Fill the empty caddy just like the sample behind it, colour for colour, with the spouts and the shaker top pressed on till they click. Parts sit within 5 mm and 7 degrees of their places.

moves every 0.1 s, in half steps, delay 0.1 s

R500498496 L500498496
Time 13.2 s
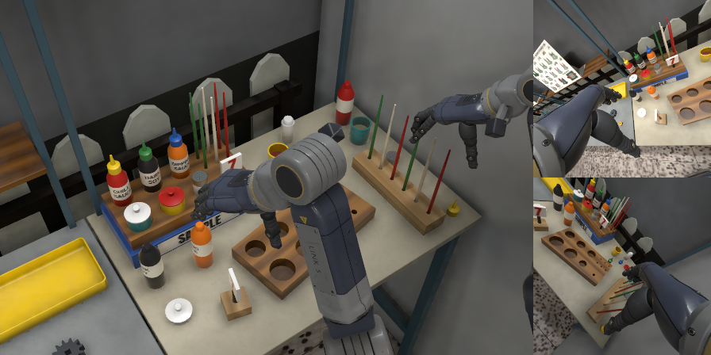C549 R584705445500600500419500559096t515488623i521606624m504606625r487607622l472604602e635721409 L493685386500600500581500441096t515512623i521394624m504394625r487393622l472396602e534701340

R500494496 L500494496
R500482498e500484500 L500482496e500484500
R502466498e500468500 L502466498e500468500
R502452496e500456502 L502454496e500456500
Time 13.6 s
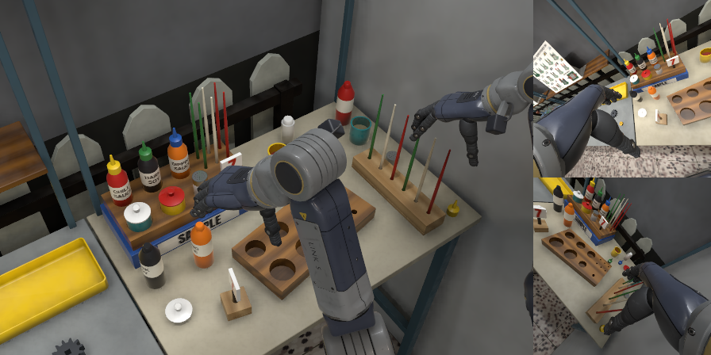C549 R584702445500600500419500559096t515488623i521606624m504606625r487607622l472604602e635717410 L493681386500600500581500441096t515512623i521394624m504394625r487393622l472396602e534697340

R502446496e498452506 L502448496e498450502
R500452496e498456504 L500452496e500454502
R500460496e500462500 L500460496e500462500
R500462498e500462498 L500462498e500464500
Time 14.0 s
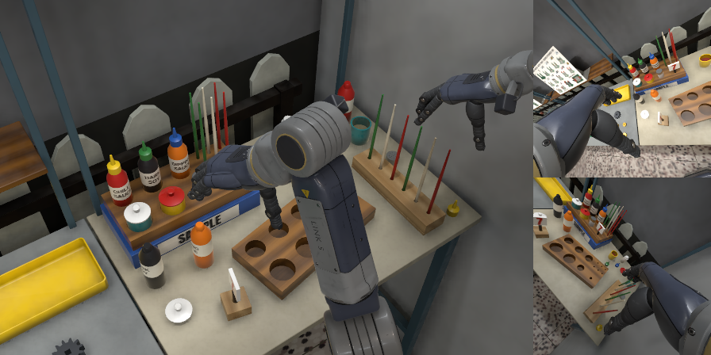C549 R584691445500600500419500559096t515488623i521606624m504606625r487607622l472604602e635707411 L493671386500600500581500441096t515512623i521394624m504394625r487393622l472396602e533687341

R500458498e500460498 L500460496e500460500
R500456496e500460498 L502458496e500458500
R502464496e500464496 L502464496e502464498
R502478496e500478492 L500478496e502476498
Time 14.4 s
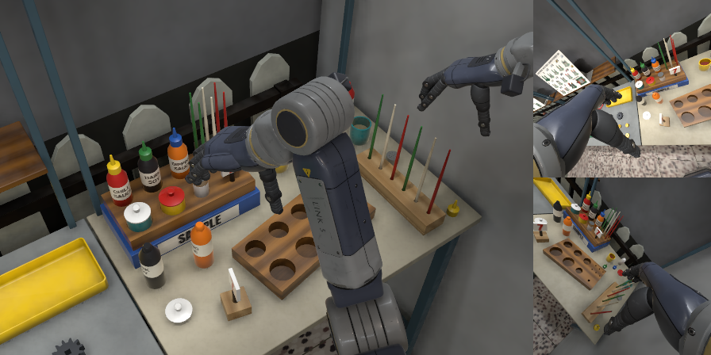C549 R584683445500600500419500559096t515488623i521606624m504606625r487607622l472604602e635699410 L493662386500600500581500441096t515512623i521394624m504394625r487393622l472396602e534678341

hold
hold
R500498498 L502498498
hold
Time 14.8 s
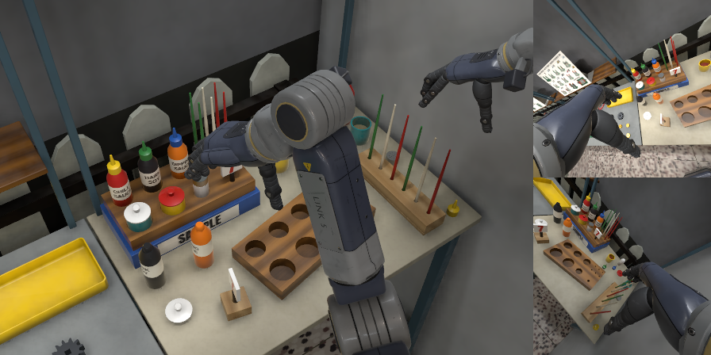C549 R584682445500600500419500559096t515488623i521606624m504606625r487607622l472604602e635698409 L493662386500600500581500441096t515512623i521394624m504394625r487393622l472396602e534678340

hold
B502500500
B510502500
B522504500
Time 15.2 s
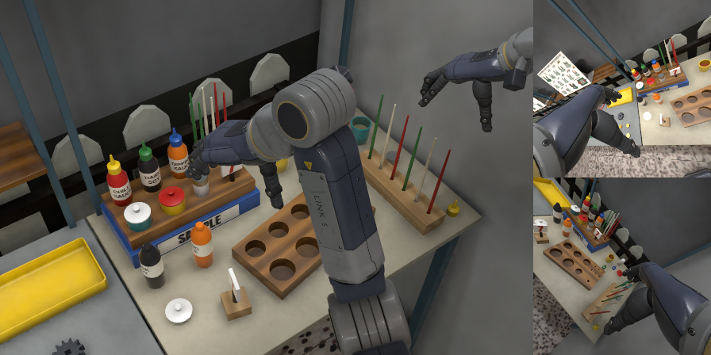C549 R584682445500600500419500559096t515488623i521606624m504606625r487607622l472604602e634698410 L493661386500600500581500441096t515512623i521394624m504394625r487393622l472396602e532677341

B534507500
B543508500
B549509500
B551509500
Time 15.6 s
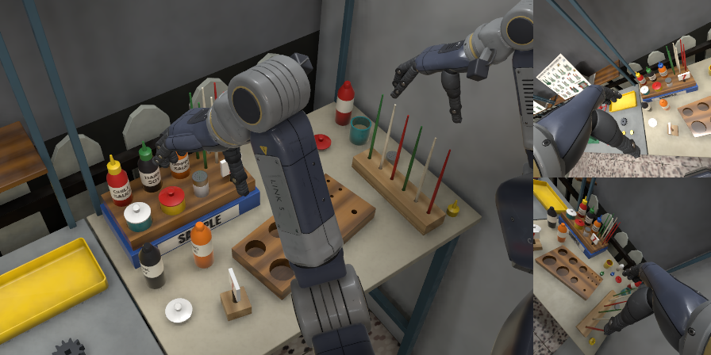C549 R566682453500600500419500559096t515488623i521606624m504606625r487607622l472604602e617698418 L475662394500600500581500441096t515512623i521394624m504394625r487393622l472396602e516678349

B549509500
B544508500
B536507500
B526505500
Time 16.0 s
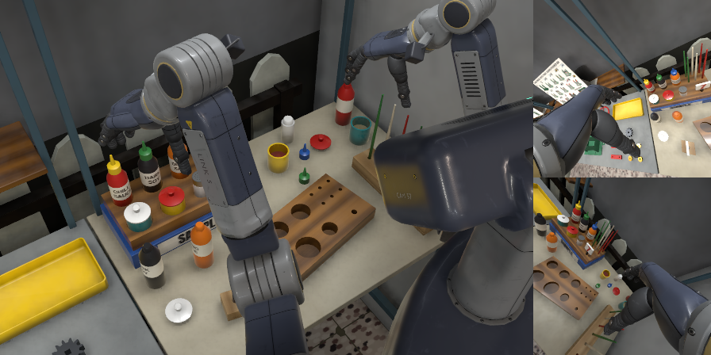C549 R548682462500600500419501559096t515488623i521606624m504606625r487607622l472604602e600698426 L457662403500600500581499441096t515512623i521394624m504394625r487393622l472396602e499677357

B514503500
hold
hold
hold
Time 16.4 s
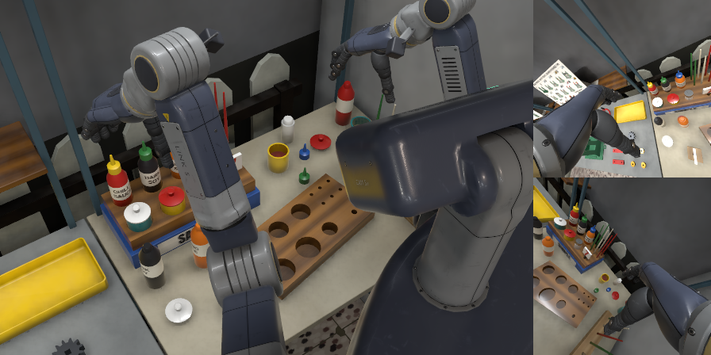C549 R546682463500600500419500559096t515488623i521606624m504606625r487607622l472604602e597698428 L455661404500600500581500441096t515512623i521394624m504394625r487393622l472396602e496677359

hold
hold
hold
hold
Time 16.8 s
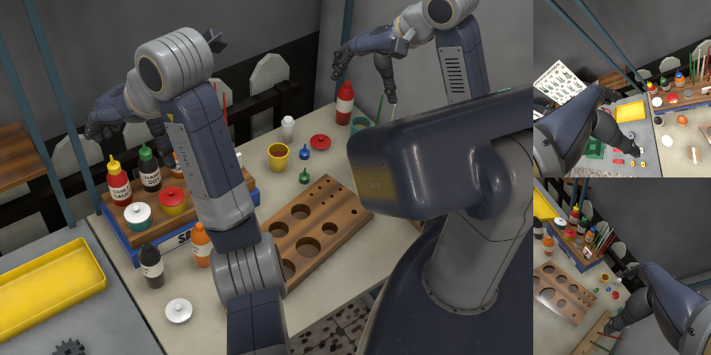C549 R545682463500600500419500559096t515488623i521606624m504606625r487607622l472604602e597698428 L454662404500600500581500441096t515512623i521394624m504394625r487393622l472396602e495677359

hold
hold
hold
hold
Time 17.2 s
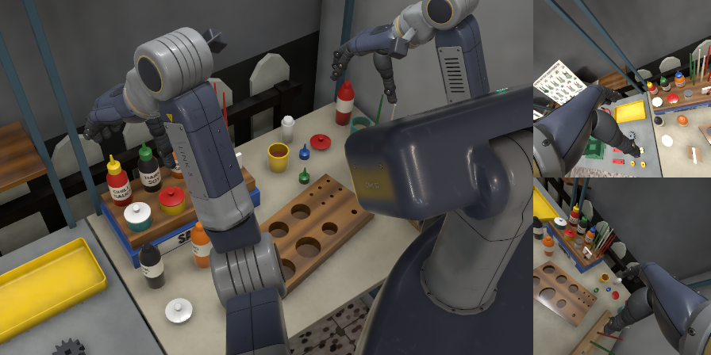C549 R546682463500600500419500559096t515488623i521606624m504606625r487607622l472604602e597698428 L455661404500600500581500441096t515512623i521394624m504394625r487393622l472396602e495677359

Ri501500500r500492501l500499501
Ri502500500m501500500r500462496l502480507
Rm502500500r502437471l505448498
Ri502500500m502500500r502445450l507437472
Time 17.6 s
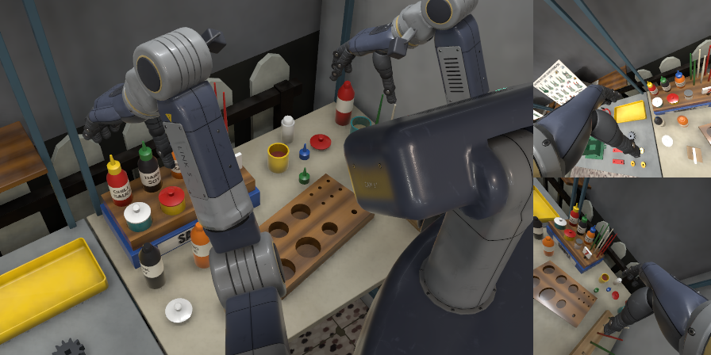C549 R546682463500600500419500559096t515488623i523605624m505606625r487568617l474582609e597698428 L454661404500600500581500441096t515512623i521394624m504394625r487393622l472396602e495677359

Rr502472451l505457452
Rr501494471l503484462
Rl500501482
Rr500501497l500501495
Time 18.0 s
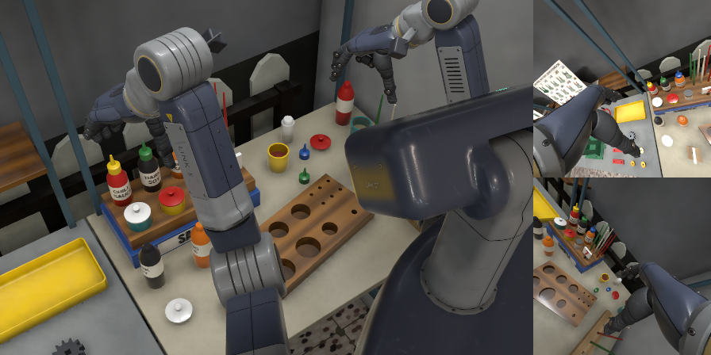C549 R546682463500600500419500559096t515488623i524605624m506606625r490540568l479538563e597698428 L454661404500600500581500441096t515512623i521394624m504394625r487393622l472396602e495677359

R500504504500502500500t500508501i500489501m500492500r500501499l500501496 L497504490502502502500
R501512518500508500500t500512501i500485501m500488500e517498491 L495514478508504507500e518530493
R504524534500516500500t500512501i500486500m500488500e531494486 L492524468515508513500e533550488
R507534550502526500500t500512500i500496500m500488500e531496484 L494532462517512517500e539564480
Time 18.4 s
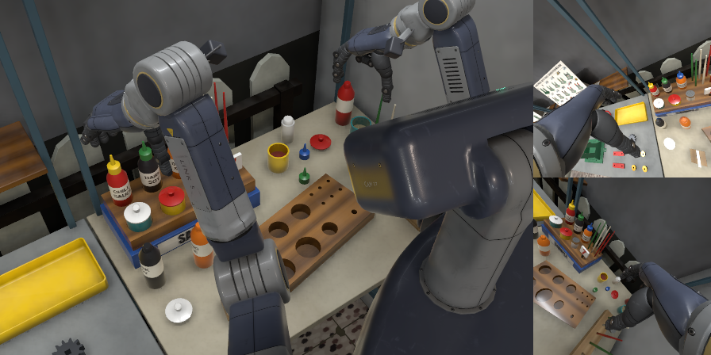C549 R546685468500600499423501564080t515499624i524591625m506596625r490541567l478539559e600697426 L453664401495600506578507438096t515512623i521394624m504394625r487393622l472396602e499684357

R506542566502532500500t500506500i500496500m500495500e513506487 L491536458519514521500e530574470
R507548576500534500500t500505500m500495500e496512494 L489536457521514521500
R505552582500534500500t500505500i500495500r500500499e486516497 L489530457523514521500
R505554582502534500500t501516500i499492500m500493499r500500497l501500498e482514501 L487522455521514521500
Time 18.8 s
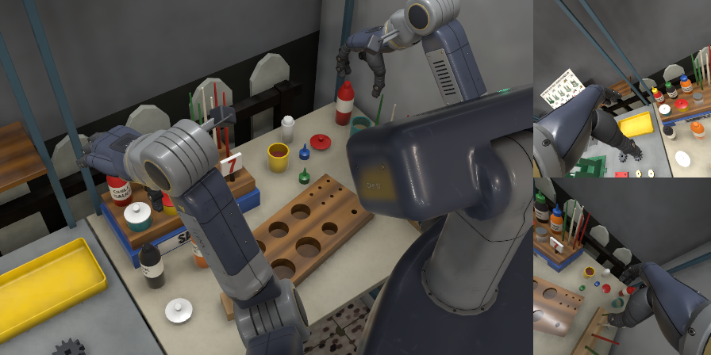C549 R547696484500600499441501581067t515506624i524587625m506589625r490541566l478539559e600699425 L450672393481596523569529433096t515512623i521394624m504394625r487393622l472396602e503700349

R505554582502534500500t500501500i500501500m500499500r500499500l501500500e480512503 L487506455521514521500
R507554582502534500500t500497500i500502500r500500501e470512508 L485490457521514521500
R507554582504534500500r500500501 L486488463521516521500
R505556582502534500500t500496500l500500501 L486498469521516521500
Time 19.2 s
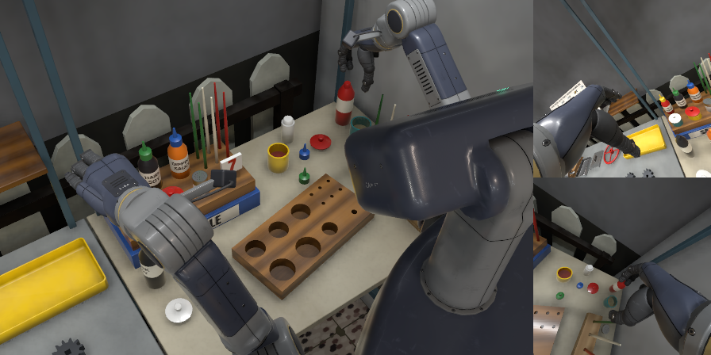C549 R549708503500600499463501593064t515508624i524587625m506587625r490540566l479539559e595700426 L447671386470586541554550433096t515512623i521394624m504394625r487393622l472396602e502711340

R505558582502534500500 L488512475521512519500e492556436
R505558580504534500500 L493522480517510515500
R507558578504534500500 L497522486511506509500
R507558576502534500500
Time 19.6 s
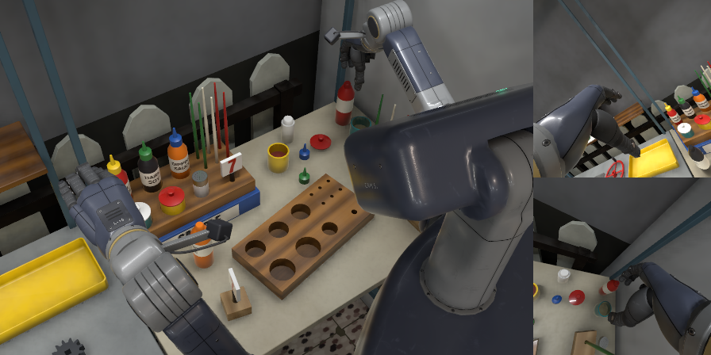C549 R550721521500600499487501599065t515507625i524587625m506587625r490540566l479539560e588699431 L445674382464577553543564436096t515512623i521394624m504394625r487393622l472396602e502722327

R506556568502534500500 L500502496
R505552556502530500500
R502542538502522500500
R499530518502512500500
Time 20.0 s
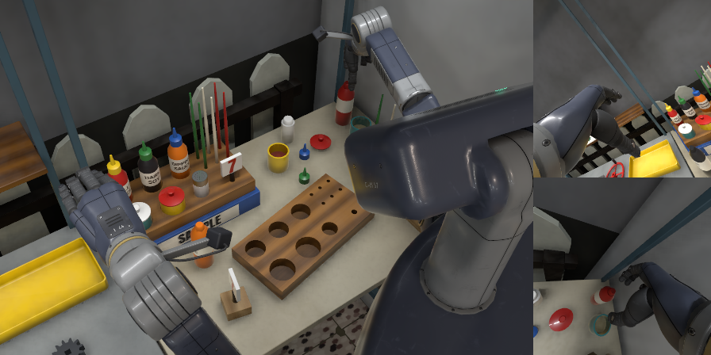C549 R552733533500600499509501600065t515507625i524587625m506587625r490540566l479539560e580695436 L445675382464577553543564436096t515512623i521394624m504394625r487393622l472396602e502722327

R498518506
L502498496
hold
R500498496
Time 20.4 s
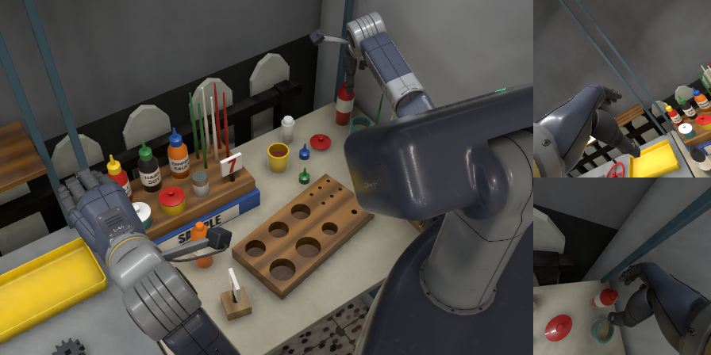C549 R551735535500600500510500599065t515507625i524587625m506587625r490540566l479539560e578695436 L445675382464577553543564436096t515512623i521394624m504394625r487393622l472396602e502722327

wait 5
R500496496 L502498494
R500494494
hold
hold
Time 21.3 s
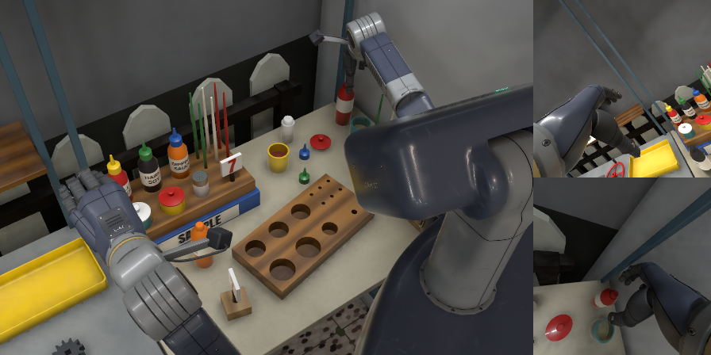C549 R551735534500600500510500599065t515507625i524587625m506587625r490540566l479539560e578695436 L445675382464577553543564436096t515512623i521394624m504394625r487393622l472396602e502722327

hold
R500488500502512500500
R500480504502524502500
R498484506500530502500
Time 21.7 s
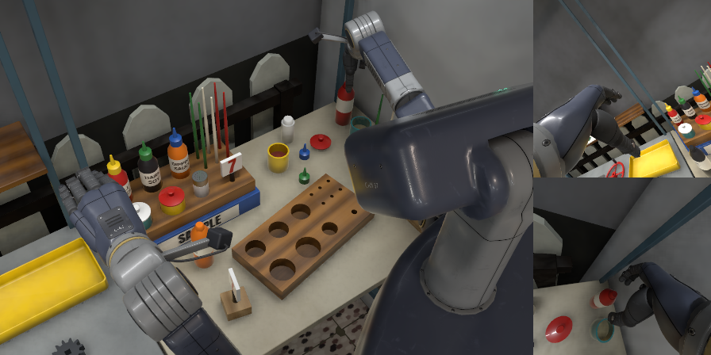C549 R551733535500600500519500598065t515507625i524587625m506587625r490540566l479539560e577694437 L445675382464577553543564436096t515512623i521394624m504394625r487393622l472396602e502722327

R498496508500530500500
R498508504500522500500 L500500496
R500514500500514500500
R500510498
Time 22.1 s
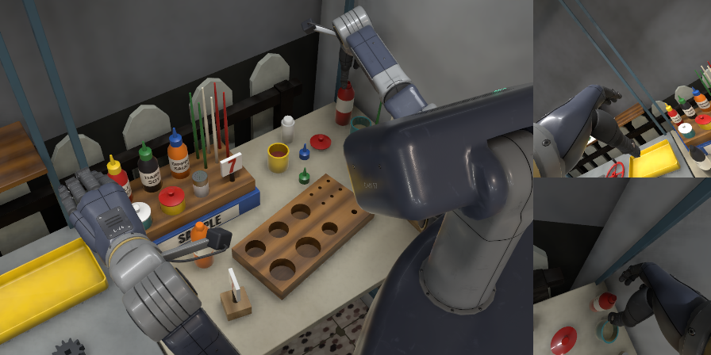C549 R551735537499600500535500593065t515507625i524587625m506587625r490540566l479539560e573691439 L445675382464577553543564436096t515512623i521394624m504394625r487393622l472396602e502722327

R500502496
hold
hold
hold
R500506496t500505500i500495500m500495500
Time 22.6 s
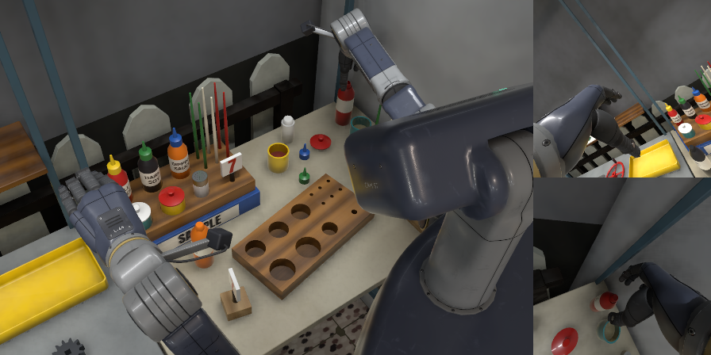C549 R551735536500600500536500593065t515507625i524587625m506587625r490540566l479539560e572691439 L445675382464577553543564436096t515512623i521394624m504394625r487393622l472396602e502722327

R500518496500500498500
R500530498m500495500
R500540498t500504500i500495500m500495500
R500546496t500504500i500495500m500495500
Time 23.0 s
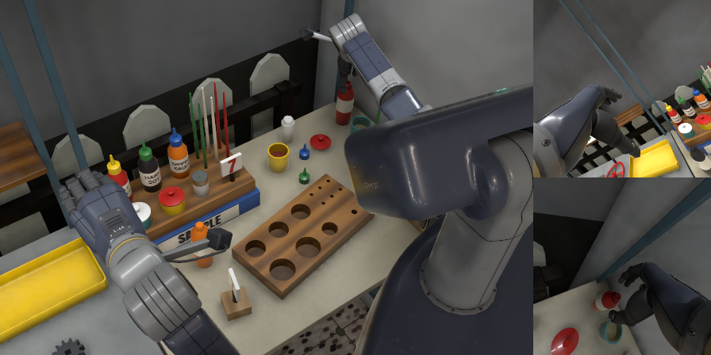C549 R551740537500600500536500593056t515511625i524582625m506582625r490540566l479539560e571693438 L445675382464577553543564436096t515512623i521394624m504394625r487393622l472396602e502722327

R502544496t500504500i500495500m500495500
R502532496t500504500i500495500m500495500
R500522496t500504500i500495500m500495500
Rt500504500i500495500m500495500
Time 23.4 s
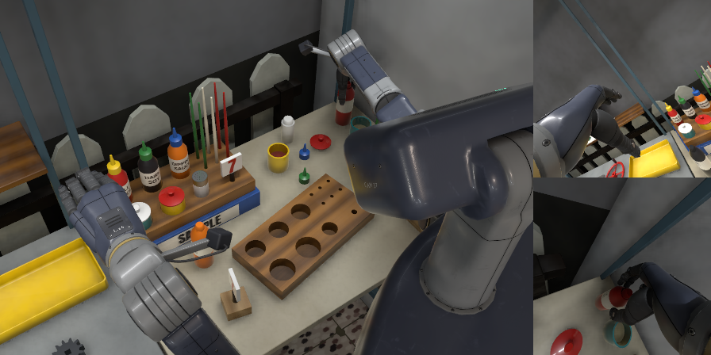C549 R551749536500600500536500593045t515516625i524576626m506576625r490540566l479539560e569694437 L445675382464577553543564436096t515512623i521394624m504394625r487393622l472396602e502722327

Rt500504500i500495500m500495500
R502496498t500504500i500495500m500495500
Rt500501500i500494500m500499500
Rt500505499i500498499m500498499
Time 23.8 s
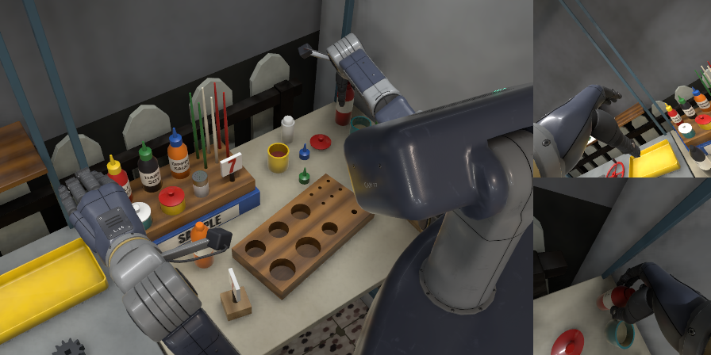C549 R551750537500600500536500593038t515518625i524571626m506571626r490540566l479539560e569694437 L445675382464577553543564436096t515512623i521394624m504394625r487393622l472396602e502722327

Rt501514498i499495499m500495498r500500498l500500498
R500496496t501522495i499492498m500491497r500500497 L500500496
R500482494t502522495i499490498m500490497l501500497e508494502 L496514492506504504500
R498468492t501522494i499488497m500488496r500500497l501501497 L489532487510508505500
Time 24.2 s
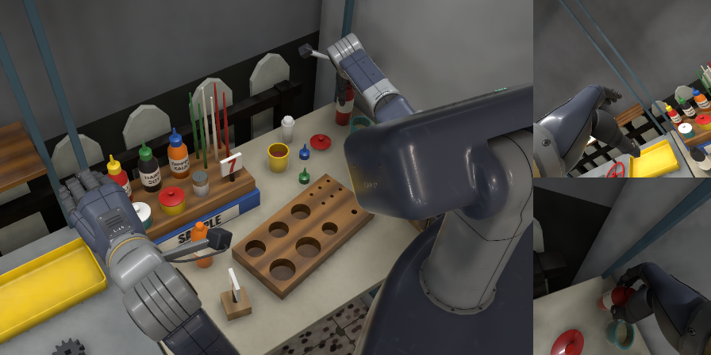C549 R550750537500600500536500593035t515521624i524571626m506571625r490540564l478539558e570694437 L445675382464576554542565437096t515512623i521394624m504394625r487393622l472396602e502724324

R485458479502494500500r500500497 L485554481515508509500
R470456462502484500500i498488497l501500498 L483572479519510511500
R457458445500476500500r500500497l500500498 L483586479521512511500
R448460433498468500500 L481592479521512509500
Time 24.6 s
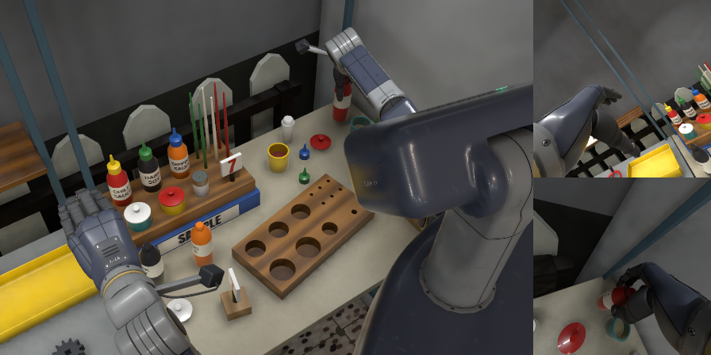C549 R546742531501600501529499596034t515521624i524570625m506571625r490540561l479540555e575699434 L441688379464567565533574442096t515512623i521394624m504394625r487393622l472396602e506733295

R446468429498466500500t502522495r500501497l500500498e524530474 L483586481519510509500
R450472433500468500500e521524477 L487572485519508509500
R452474429500468500500r500501498l500501498e517524477 L491558489516508507500
R449474421498464500500e514526475 L494544492514506507500
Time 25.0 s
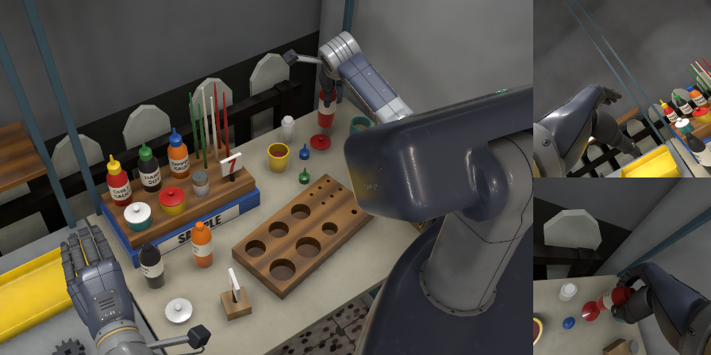C549 R535735517501600501505499600035t515521624i524570625m506571625r490541558l479540553e580706428 L438705376465555576523583450096t515512623i521394624m504394625r487393622l472396602e509732274

R449476415498462500500e512526475 L496526494510504505500
R450476411498462500500r500501499l500501499e512522475 L498510496
R452478409498462500500e511522475 L502500498
R456480409498462500500e509520475
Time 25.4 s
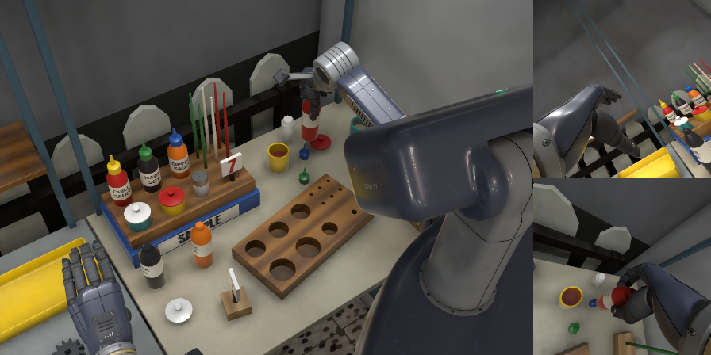C549 R524730499500600501477499597035t515521624i524570625m506571625r490542557l478541551e583711422 L437710376465550579520587454096t515512623i521394624m504394625r487393622l472396602e510732271

R458484406498462500500r499501499e509520475
R460486406500462500500e507518478
R460490404500462500500e505518478
R462492404498462500500e503518478
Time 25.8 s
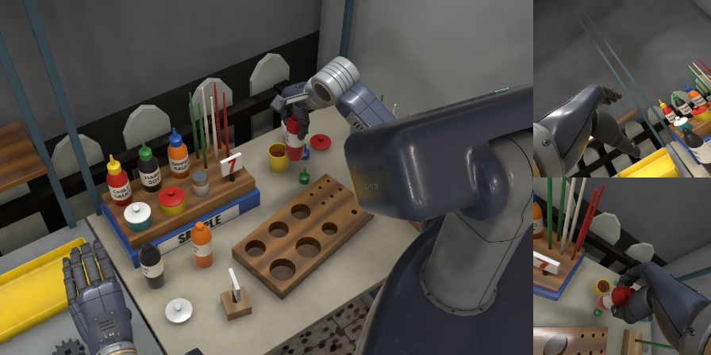C549 R515728479500600502451499587035t515521624i524570625m506571625r490543556l478542551e584716417 L437710376465550579520587454096t515512623i521394624m504394625r487393622l472396602e510732271

R462496404498462500500e499516478
R464500404498462500500e499516478
R466504404498462500500e499518476
R466508404500464500500e497518476
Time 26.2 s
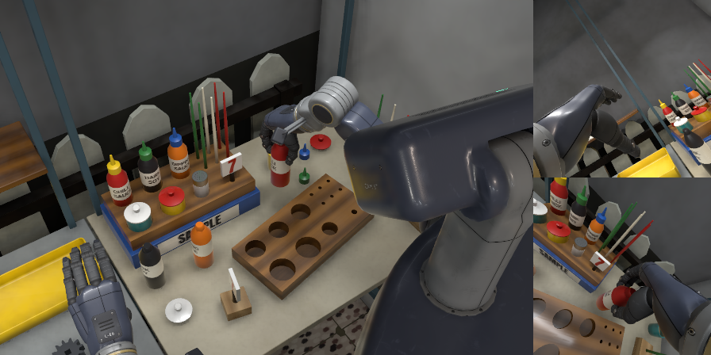C549 R506727458500600501428499570035t515521624i524570625m506571625r490543556l478542551e584720411 L437710376465550579520587454096t515512623i521394624m504394625r487393622l472396602e510732271

R464512404500464500500
R466518406498462500500
R469526414498466500500
R473532425500472500500
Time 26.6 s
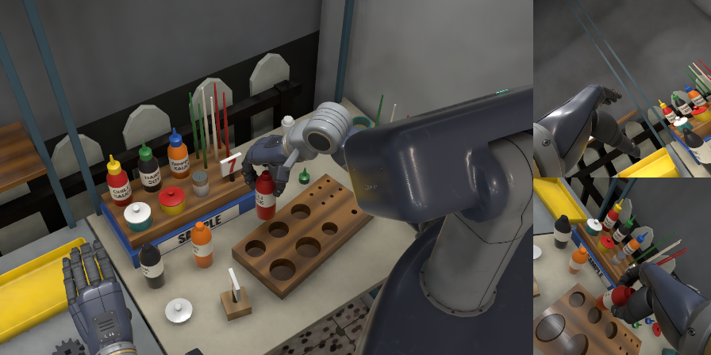C549 R499731438500600501412500547035t515521624i524570625m506571625r490543556l478542551e583724404 L437710376465550579520587454096t515512623i521394624m504394625r487393622l472396602e510732271

R481534445500482500500e500516464
R490532471500490500500t503522494
R497522488 L502500498
R502510496
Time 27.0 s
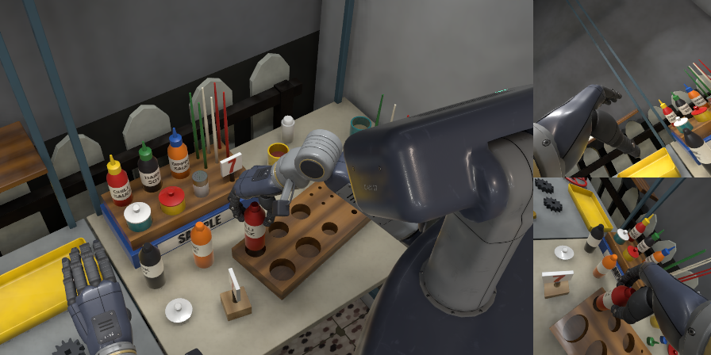C549 R495739429500600501407500536035t516521624i524570625m506571625r490543556l478542551e582727397 L437710376465550580520587454096t515512623i521394624m504394625r487393622l472396602e510732271

R502500498
hold
hold
hold
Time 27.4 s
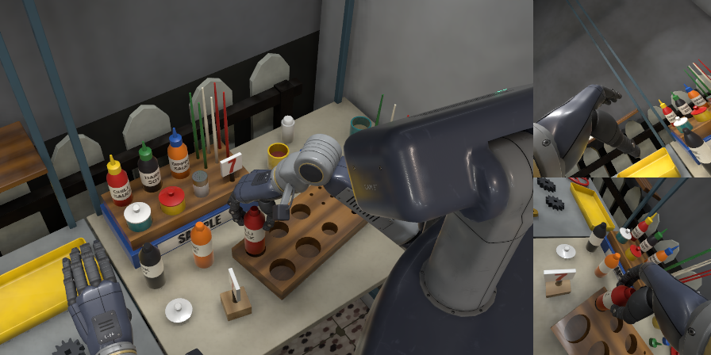C549 R495739428500600501407500536034t516521624i524570625m506571625r490543556l478542551e582727397 L437710376465550579520587454096t515512623i521394624m504394625r487393622l472396602e510732271

hold
hold
R502500500
hold
L502498500
R502498498
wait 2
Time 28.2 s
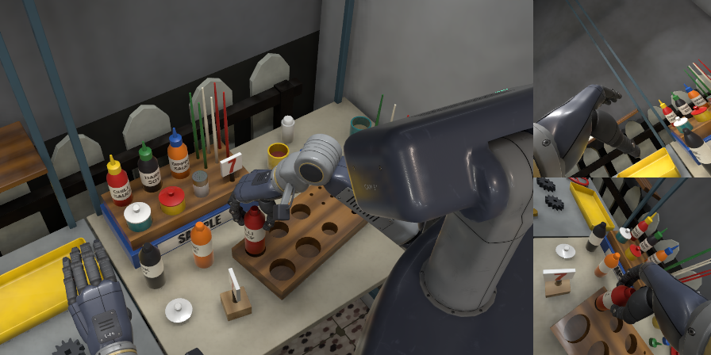C549 R495739429500600501407500537034t516521624i524570625m506571625r490543556l478542551e582727397 L437710376465550579520587454096t515512623i521394624m504394625r487393622l472396602e510732271

R502502500
R502506502
R502510500
R502516498
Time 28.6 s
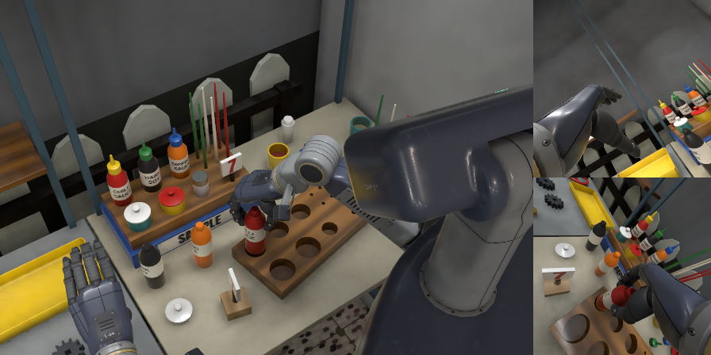C549 R495741429500600501407500536034t516521624i524570625m506571625r490543556l478542551e583728395 L437710376465550579520587454096t515512623i521394624m504394625r487393622l472396602e510732271

R502520498
R502522500
R500520498
R500518498
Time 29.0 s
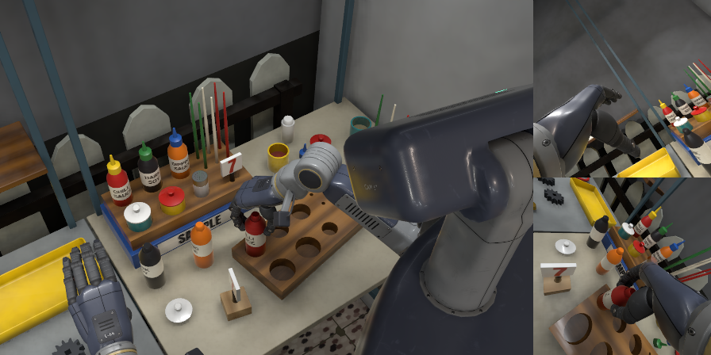C549 R495746429500600501407500536034t516521624i524570625m506571625r490543556l478542551e582729391 L437710376465550579520587454096t515512623i521394624m504394625r487393622l472396602e510732271

R502514498
R502508498t501522495i499488497
R502502498
hold
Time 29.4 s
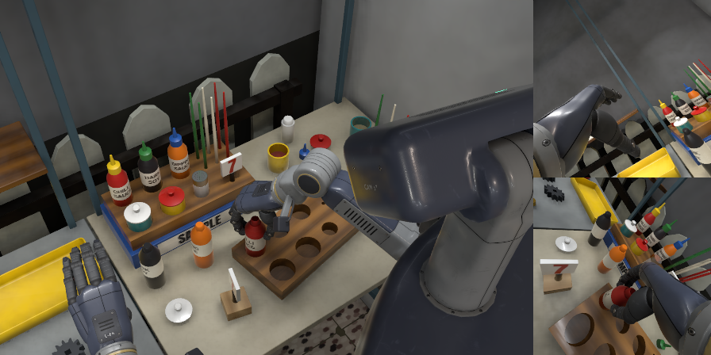C549 R495748429500600501407500536034t516521624i524570625m506571625r490543556l478542551e582730388 L437710376465550579520587454096t515512623i521394624m504394625r487393622l472396602e510732271

hold
Rt501516497i499492498m500492498
Rt500505499i500498499m500498499
R502496498t500499500i500501500m500501500
R502492498t500498500i500503500m500502500
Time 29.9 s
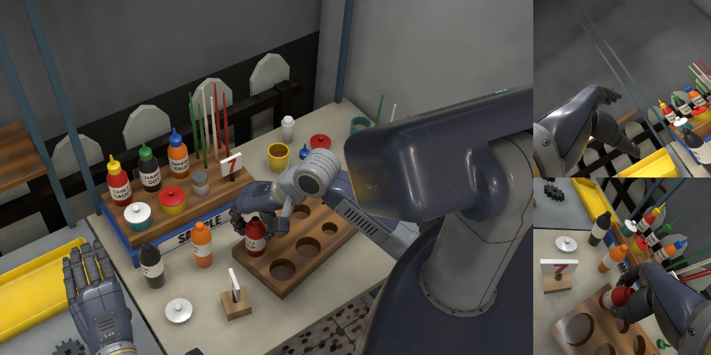C549 R495748429500600501407500536037t516519624i525571625m506572625r490543556l478542551e582730388 L437710376465550579520587454096t515512623i521394624m504394625r487393622l472396602e510732271

R500478498t500497500i500503500m500503500
R500462498t500496500i500505500m500504500r500500501
R502446498t500490500i500511500m500510500r500498503l500500503
R504440500t500493500i499510500m500509500r500498506l501498505 L502500498
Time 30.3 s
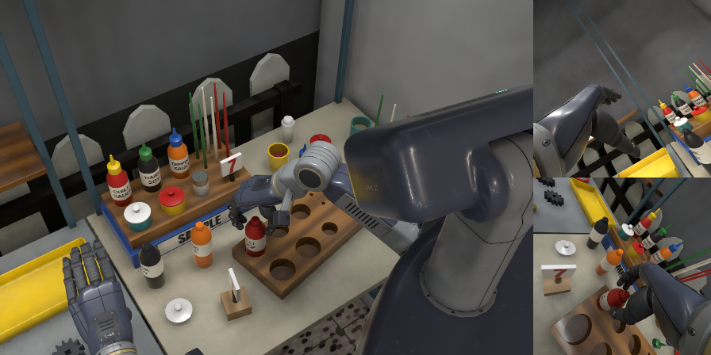C549 R495741429500600501407500537047t516514625i525577625m506577625r490542557l478542552e582728395 L437710376465550579520587454096t515512623i521394624m504394625r487393622l472396602e510732271

R504446504l500499503e502476558
R509456509r500500502l501498505
R518470527502500500500t499500500r500500502
R527484544504500498500
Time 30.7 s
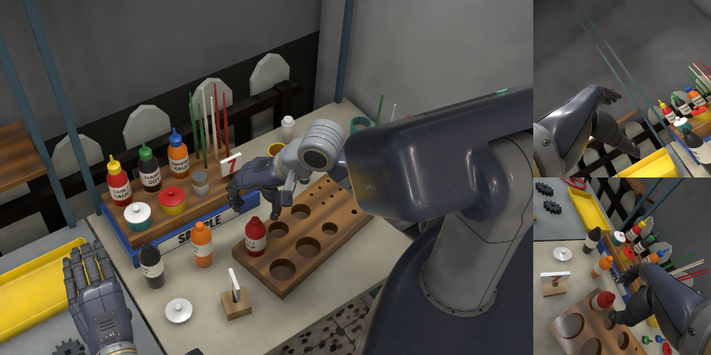C549 R497731432500600502407499536059t515510625i524584625m506583625r490541562l478539557e583724405 L437710376465550579520587454096t515512623i521394624m504394625r487393622l472396602e510732271

R534498566506500498500r500500502l500500502
R539506582506500498500r500500502
R538512592506500498500r500500502e523482521
R532516596506500498500r500500502l501500501e520478527
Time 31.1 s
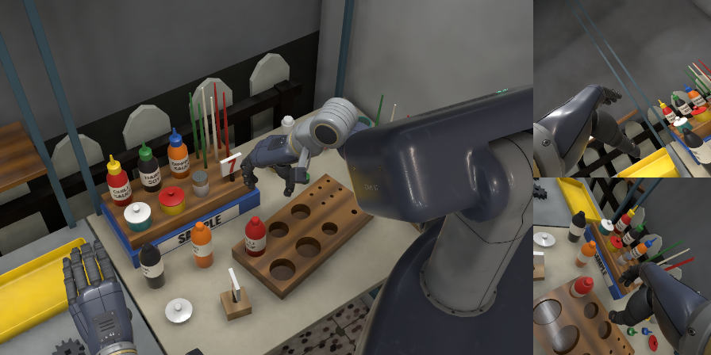C549 R505732449502600505407500536058t515510625i524584625m506583625r490540564l478539559e587720408 L437710376465550579520587454096t515512623i521394624m504394625r487393622l472396602e510732271

R526516599506500498500e512478529
R522516597506500500500e506476532
R516516597508500500500
R514516597508500498500
